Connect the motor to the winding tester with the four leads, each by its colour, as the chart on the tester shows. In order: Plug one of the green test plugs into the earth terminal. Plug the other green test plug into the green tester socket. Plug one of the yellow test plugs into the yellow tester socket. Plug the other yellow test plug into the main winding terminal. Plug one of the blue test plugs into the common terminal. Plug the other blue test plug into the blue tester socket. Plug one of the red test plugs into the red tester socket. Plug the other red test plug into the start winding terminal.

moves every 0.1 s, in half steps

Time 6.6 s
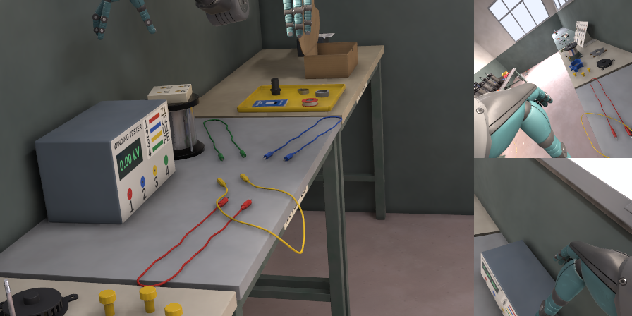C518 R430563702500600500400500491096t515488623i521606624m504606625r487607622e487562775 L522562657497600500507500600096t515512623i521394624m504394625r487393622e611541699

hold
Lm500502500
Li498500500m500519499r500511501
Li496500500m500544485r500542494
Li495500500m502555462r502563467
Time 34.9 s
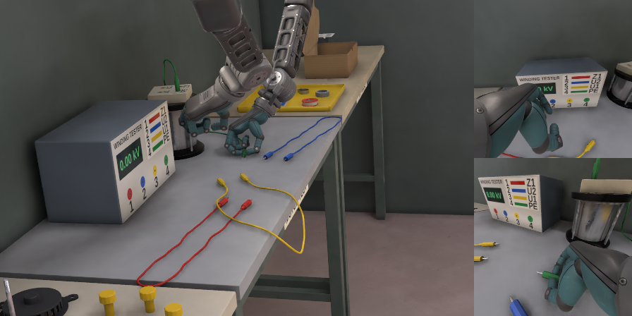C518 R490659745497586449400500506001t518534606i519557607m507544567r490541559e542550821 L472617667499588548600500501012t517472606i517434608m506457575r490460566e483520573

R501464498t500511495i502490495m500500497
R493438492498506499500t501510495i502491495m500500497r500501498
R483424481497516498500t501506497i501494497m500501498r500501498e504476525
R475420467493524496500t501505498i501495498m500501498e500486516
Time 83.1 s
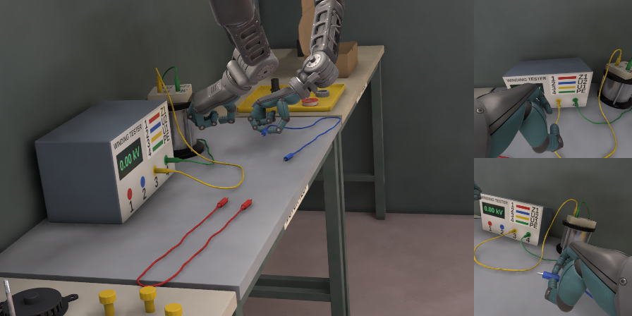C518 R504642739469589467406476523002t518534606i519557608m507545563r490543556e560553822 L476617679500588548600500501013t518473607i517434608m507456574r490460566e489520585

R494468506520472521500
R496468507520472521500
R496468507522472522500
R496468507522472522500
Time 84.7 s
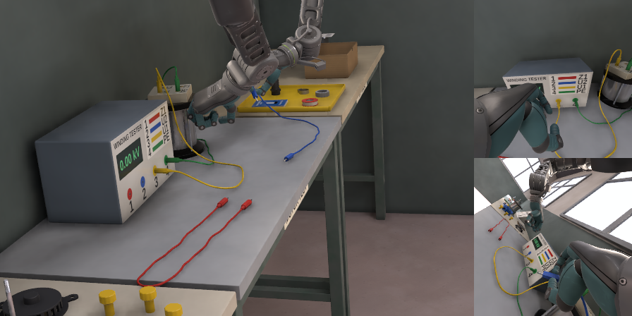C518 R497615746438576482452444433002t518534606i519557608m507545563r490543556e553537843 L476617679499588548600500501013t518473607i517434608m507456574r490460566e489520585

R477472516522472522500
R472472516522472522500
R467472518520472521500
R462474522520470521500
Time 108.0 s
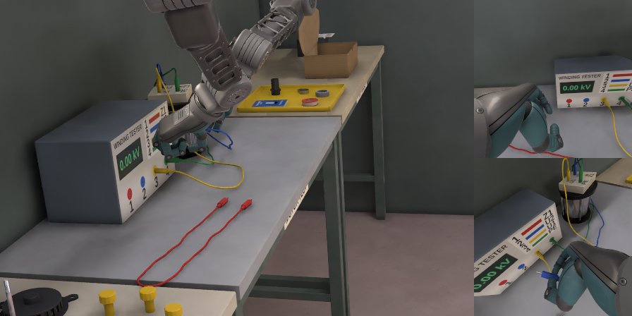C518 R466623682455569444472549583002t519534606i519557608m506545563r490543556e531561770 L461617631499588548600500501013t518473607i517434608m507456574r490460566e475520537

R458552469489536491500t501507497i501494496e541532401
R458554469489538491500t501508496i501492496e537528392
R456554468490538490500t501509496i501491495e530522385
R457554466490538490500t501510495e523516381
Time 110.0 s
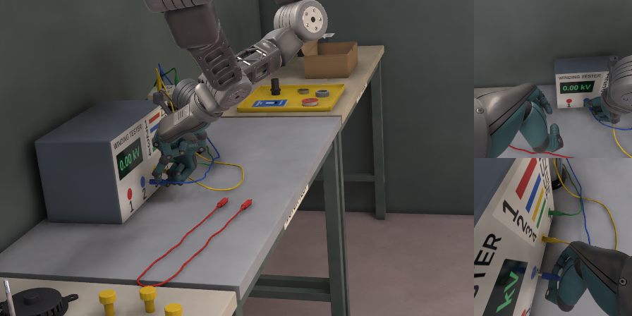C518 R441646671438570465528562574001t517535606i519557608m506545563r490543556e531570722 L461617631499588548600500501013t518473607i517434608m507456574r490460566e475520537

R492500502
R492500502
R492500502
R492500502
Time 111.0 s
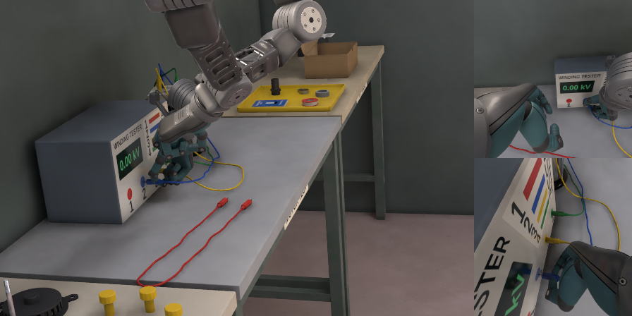C518 R439647672438570465528562574001t517535606i519557608m506545563r490543556e530570720 L461617631500588548600500501013t518473607i517434608m507456574r490460566e475520537

R486496504t503520488i504482488m500500501r500500501
R476494505500500500500t504527481i504476480
R466492506i504475479
R465494508m500500499
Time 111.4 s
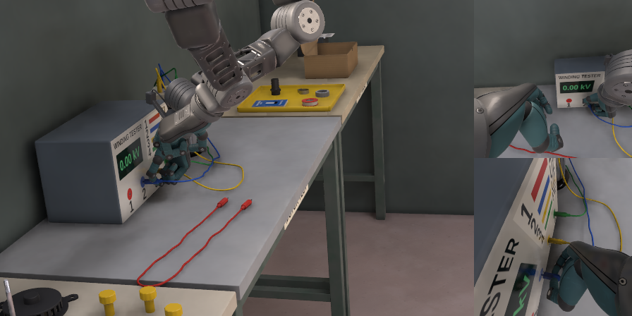C518 R437646672439571465529561573000t515536606i518558608m506545564r490543557e528570720 L461617631500588548600500501013t518473607i517434608m507456574r490460566e475520537

R460490509r500500499e473506507
R457490510e470506512
R464488509e476504509
R464488509e484502504
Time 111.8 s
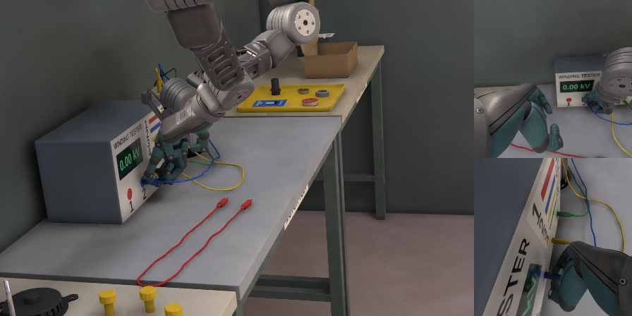C518 R436646673439571465530561573000t514537605i518559609m506545563r490543556e525571721 L462617630500588548600500501013t518473607i517434608m507456574r490460566e475520537

hold
R466490510
hold
hold
R489494503
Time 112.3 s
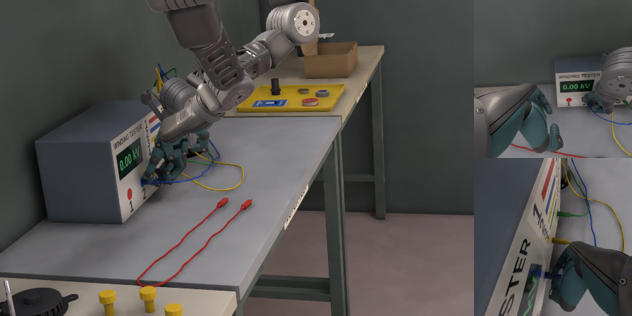C518 R435646673439571465530561573000t513538605i518559609m506545563r490543556e525571722 L462617630500588548600500501013t518473607i517434608m507456574r490460566e475520537

R505500499
R509500496
R508500498
Rt505518488i505480485m500500503r500499502
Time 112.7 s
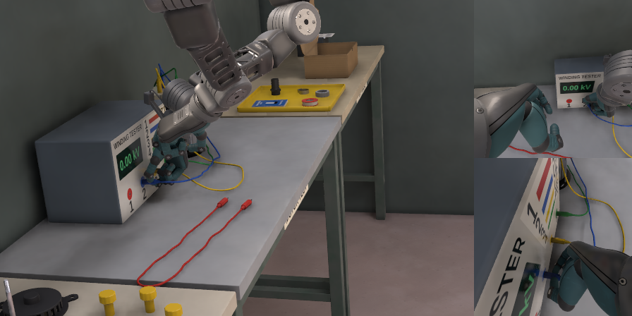C518 R436646672438570465528562574000t516537606i518558609m506545563r490543556e527571721 L461617631499588548600500501013t518473607i517434608m507456574r490460566e475520537

Rt502504497i501495495m500499506r500499505
Rt502492501i500506499m500499510r500500507
Rt501490501i499508499m500499508r500500507
Rt501489502i499509500r500499505
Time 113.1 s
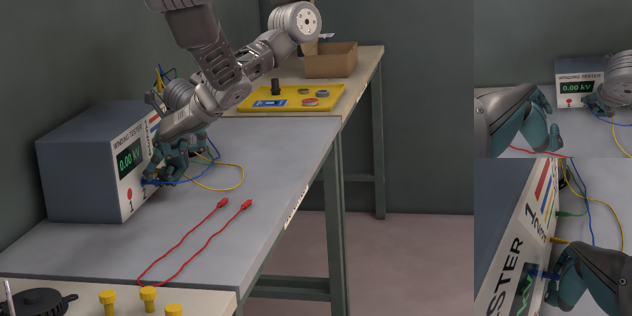C518 R437646672438570465528562573009t517530606i518564607m506543573r490542563e527571721 L461617631500588548600500501013t518473607i517434608m507456574r490460566e475520537

Rt500495500i499504500m500500502r500498504
Rt500499500
Rt500502499i500499500
hold
Rt500501500
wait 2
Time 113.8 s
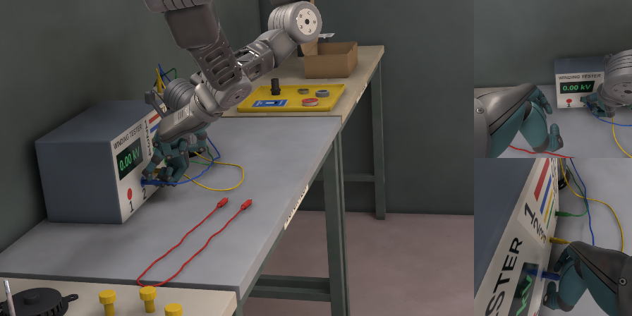C518 R437646672438570465528562574012t517528606i517567608m506543574r490540566e527571721 L461617631499588548600500501013t518473607i517434608m507456574r490460566e475520537

R514480513 L513522521500512500500
R525458524502498501500 L527548546500526500500
R537448535506488501500e545496547 L540568567503536499500
R535450539511478504500e539494560 L542574571503540499500
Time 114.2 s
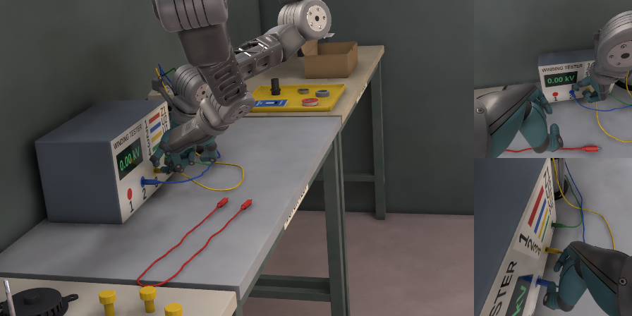C518 R442639677440571464524560576012t517528606i517567608m506543574r490540566e533570726 L467627640508587548599500483013t518473607i517434608m507456574r490460566e479528541

R531454539515472506500e534492566 L542576571503542499500
R532458537517468507500e533490563 L540578570503540499500
R533462535519466507500e543484550 L531578550501528498500
R531462534519464507500e545480547 L518570529500516500500
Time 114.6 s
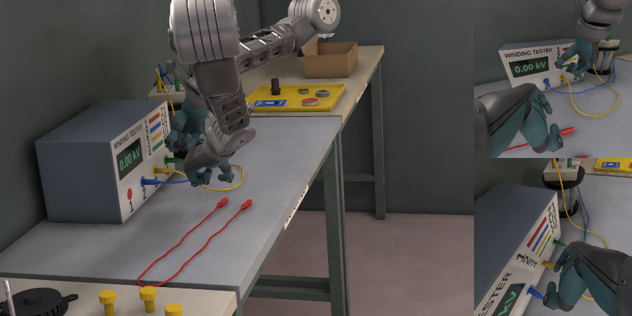C518 R449630685445573460503550586012t517528606i517567608m506543574r490540566e540568738 L475642652520587546592500461013t518473607i517434608m507456574r490460566e483542550

R531462534518464508500 L509544508
R531462534518464508500 L502518501500502500500
R532462537517464507500 L498502499
R532462537517466507500
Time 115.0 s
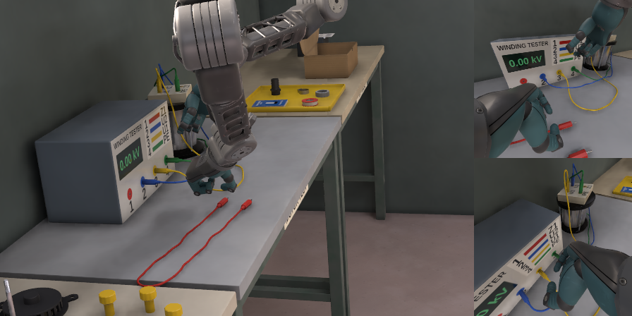C518 R455622691452576456479539590012t517528606i517567608m506543574r490540566e547563751 L475646653520587546591500459013t518473607i517434608m507456574r490460566e484545553

R535466539518466508500
R537468540519466507500
R539470541518464506500e507458583
R539472544518464506500e505450586
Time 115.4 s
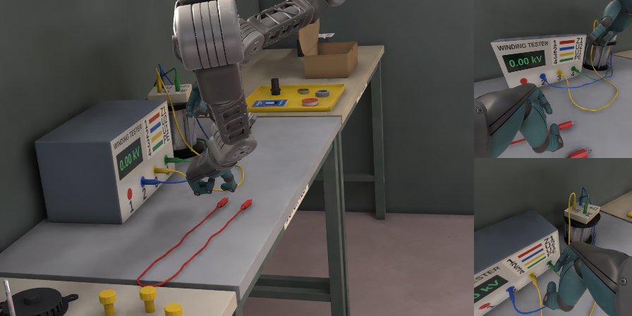C518 R463616699460580455456526586012t517528606i517567608m506543574r490540566e550556766 L475646653520587546591500459013t518473607i517434608m507456574r490460566e484545553

R543478550518464508500e505442586
R547484550518466508500e505434584
R552492558518466508500
R558498564517466507500
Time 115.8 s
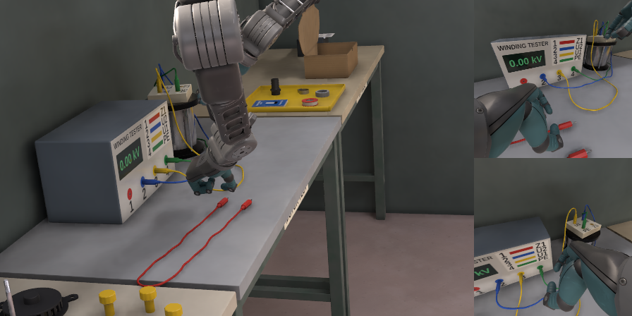C518 R473613710466583457435512575012t517528606i517567608m506543574r490540566e551543783 L475646653520587546591500459013t518473607i517434608m507456574r490460566e484545553

R567508571518464506500
R571516576518466506500
R564518572517470507500
R552514558513476505500
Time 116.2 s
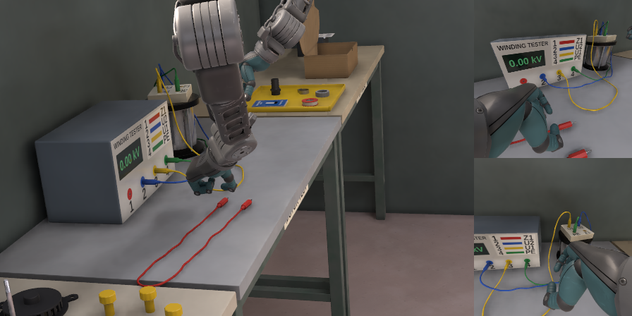C518 R487616725472587459419502559012t517528606i517567608m506543574r490540566e550525797 L475646653520587546591500459013t518473607i517434608m507456574r490460566e484545553

R530508531508486502500
R512504511
hold
R500500500500500500500
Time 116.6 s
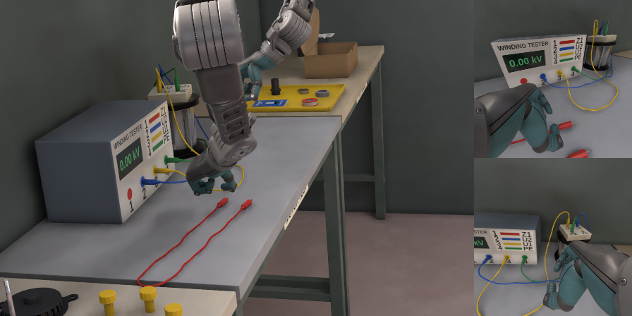C518 R490617727473588460417500555012t517528606i517567608m506543574r490540566e549521800 L475646653520587546591500459013t518473607i517434608m507456574r490460566e484545553

hold
L501512510
L505532528
L506546538
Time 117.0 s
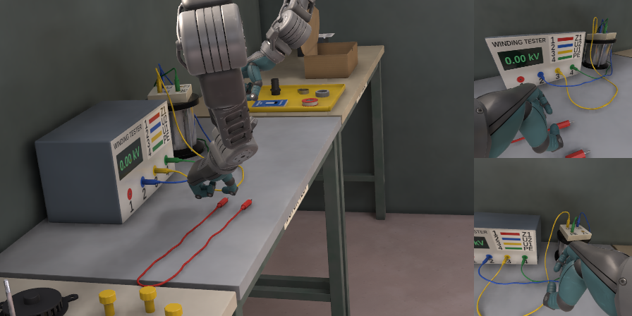C518 R490617727473588460417500555012t517528606i517567608m506543574r490540566e549521800 L476650656520587546591500459013t518473607i517434608m507456574r490460566e485548555

L506546534
L502540517
L500536507
L499528502
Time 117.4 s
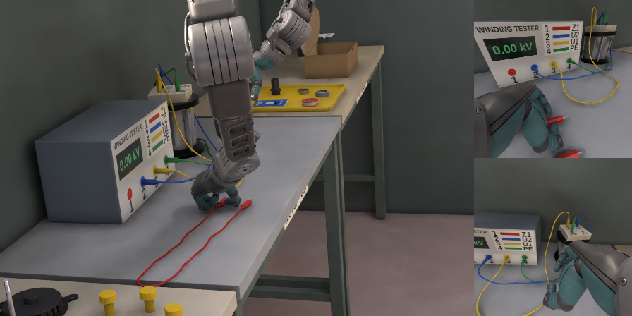C518 R490617727473588460417500555012t517528606i517567608m506543574r490540566e549521800 L476658660520587546591500459013t518473607i517434608m507456574r490460566e487554562

L500516500
hold
Lt499497500i500504500
R500500500
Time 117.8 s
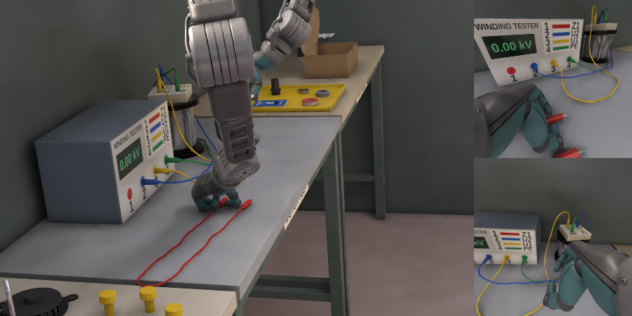C518 R490617727473588460417500555012t517528606i517567608m506543574r490540566e549521800 L477659660520587546591500459011t518472606i518436607m507456574r490460566e488554563

Li500504501
Lt499497501i500504501
Lt499497501i500504501
Lt499497500i500505500
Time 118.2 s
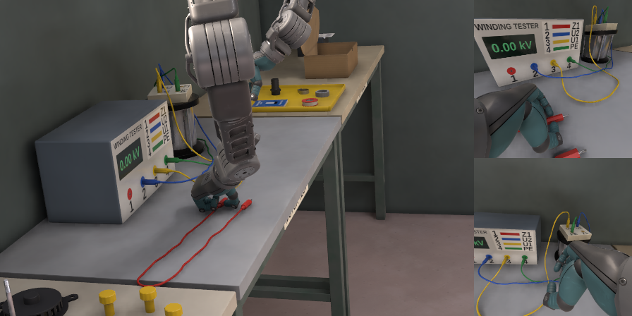C518 R490617727473588460417500555012t517528606i517567608m506543574r490540566e549521800 L476658660520587546591500459006t518469606i518440608m507456574r490460566e488554563

Lt499496500i500505500
Li500505500
Lt499500500i500501500
Lt500497498i501503498m500500499r500499498
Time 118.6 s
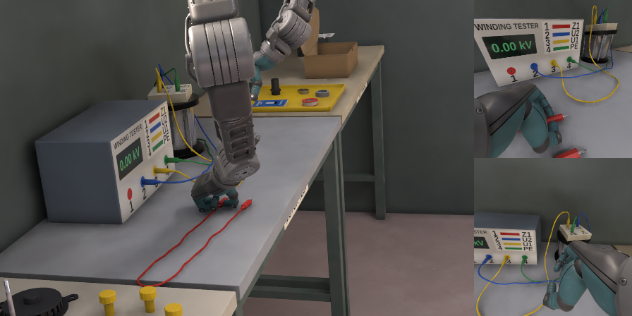C518 R490617727473588460417500555012t517528606i517567608m506543574r490540566e549521800 L476659660520587546591500459003t518468606i518443608m507456574r490460566e488554563

Lt500494497i501506497m500500497r500500497
Lt500493497i501507497r500500497
Lm500500497r500500497
Lm500500497r500500497
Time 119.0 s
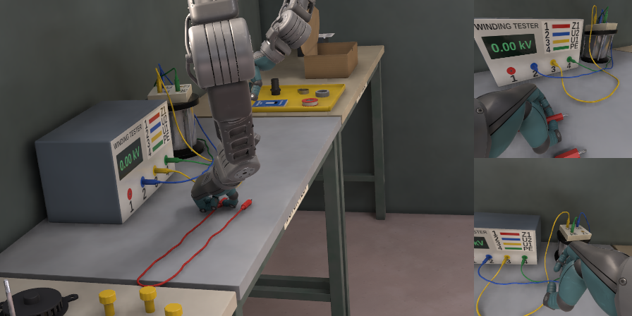C518 R490617727473588460417500555012t517528606i517567608m506543574r490540566e549521800 L476659660520587546591500459001t519466605i519443607m507456571r490460562e488555563

Lm500500497r500500497
hold
Lm500500497r500499497
L501498498t500493497i502508496m500500497
L499476497501498498500t500490496i502510495m500500497r500499497
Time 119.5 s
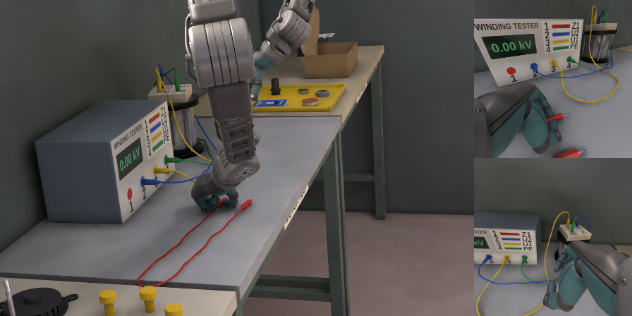C518 R490617727473588460417500555012t517528606i517567608m506543574r490540566e549521800 L476659660520587546591500459001t518466606i519443607m507456567r490459558e488554563

L497450498501494498500t500490495i502511494m500500497r500499498e493478473
L489440496502484492500t501492497i501508496m500500497
L481446493504474489500t501496498i501505498m500499498r500499499
L477456491506466485500r500499499
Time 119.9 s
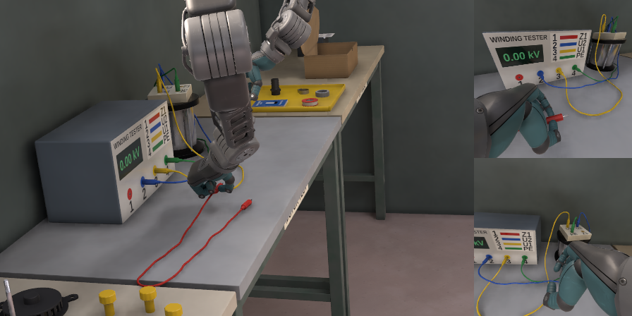C518 R490617727473588460417500555012t517528606i517567608m506543574r490540566e549521800 L474648659519585549595496469001t518466606i519443608m507456563r490458556e487550558

L475464492507462483500
L475468492507462483500
L475468492506462485500
L475470492506462485500
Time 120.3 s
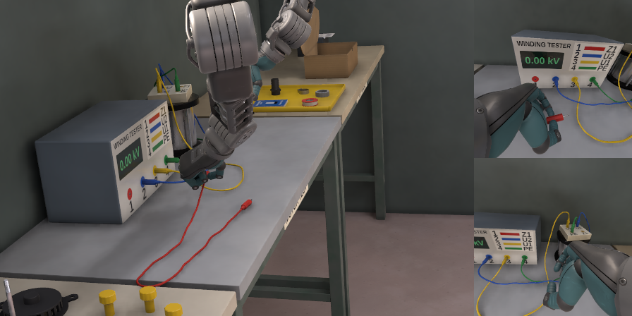C518 R490617727473588460417500555012t517528606i517567608m506543574r490540566e549521800 L470642658516581556599488490002t518466606i519443608m507455563r490457556e489547555

L475472492507462483500
L473476494507462483500e508496498
L475480492506462485500e507498500
L475486492506462485500
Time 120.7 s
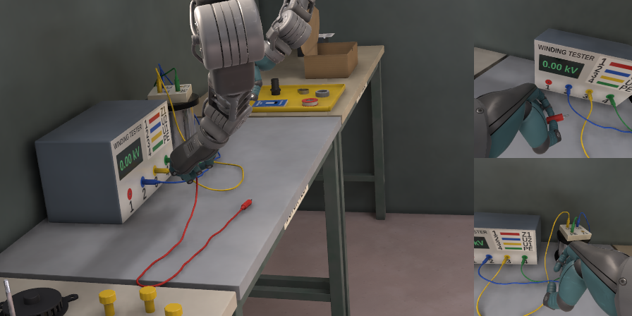C518 R490617727473588460417500555012t517528606i517567608m506543574r490540566e549521800 L464637657509577563596476516002t518466606i519443608m507455563r490457556e491546554

L476490493506462485500
L476496493507462483500
L475498495507462483500
L475504492507462483500
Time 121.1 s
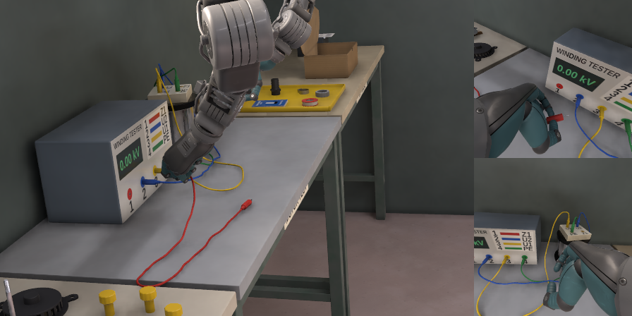C518 R490617727473588460417500555012t517528606i517567608m506543574r490540566e549521800 L458635655498573568583463541002t518466606i519443608m507455563r490457556e495546556

L476508493506462485500
L476514493506462485500
L475518495505462484500e536516530
L475520495506464482500e555516541
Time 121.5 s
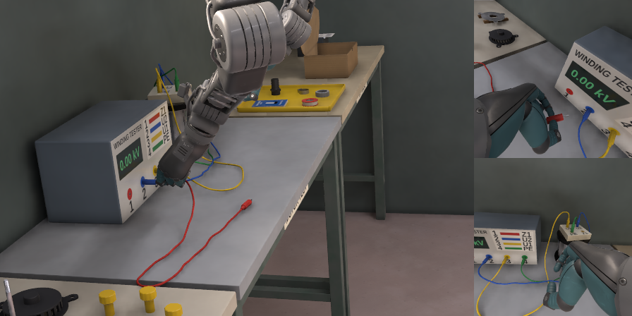C518 R490617727473588460417500555012t517528606i517567608m506543574r490540566e549521800 L453637654488571570565453559002t518466606i519443608m507455563r490457556e500549560

L476522493507464483500e556516547
L476524493506462485500e553516552
L473526494506462485500e544520556
L471526497506462485500e543522565
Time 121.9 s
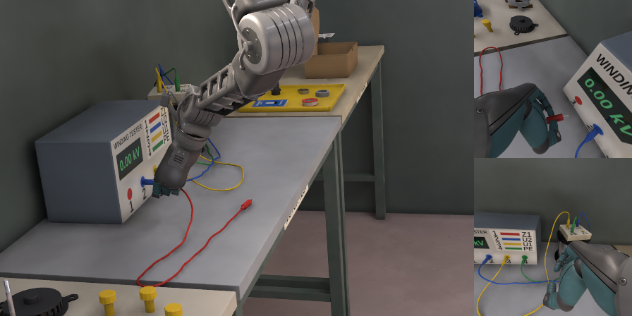C518 R490617727473588460417500555012t517528606i517567608m506543574r490540566e549521800 L447642653478569569542443571002t518466606i519443608m507455563r490457556e510552570

L469528498505464484500e528524563
L462526510504474489500e503528555
L455522518501486494500
L468514516501494498500
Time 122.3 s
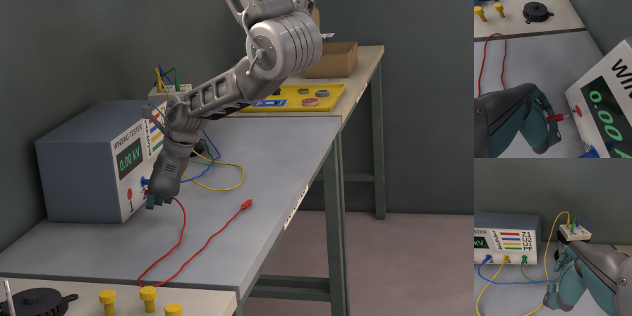C518 R490617727473588460417500555012t517528606i517567608m506543574r490540566e549521800 L440647654471569566524438575002t518466606i519443608m507455563r490457556e512558581

hold
hold
hold
hold
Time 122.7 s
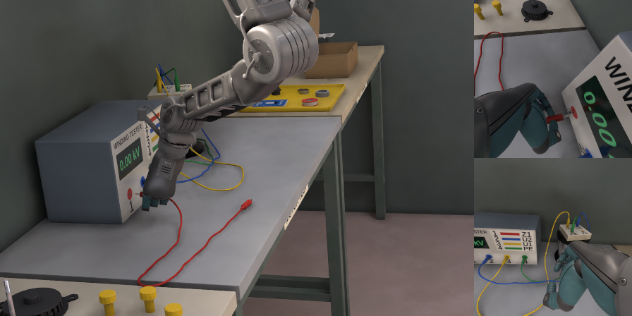C518 R490617727473588460417500555012t517528606i517567608m506543574r490540566e549521800 L438648655470569566523438575002t518466606i519443608m507455563r490457556e512559582

hold
hold
L495498501499492495500
L489498503497484489500
L485496505498486492500t501496498i500506496
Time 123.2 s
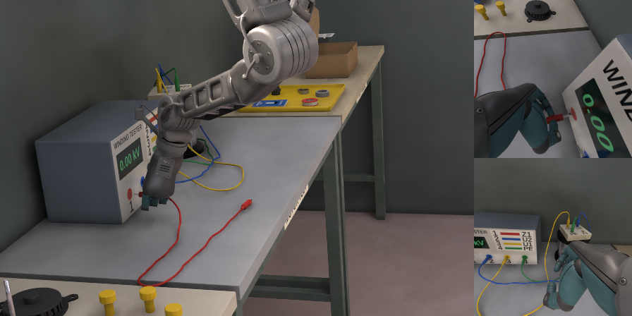C518 R490617727473588460417500555012t517528606i517567608m506543574r490540566e549521800 L437647655470571564517438577002t518466606i519443608m507455563r490457556e512560584

L488498505
L492500502
L492500502
L491500504
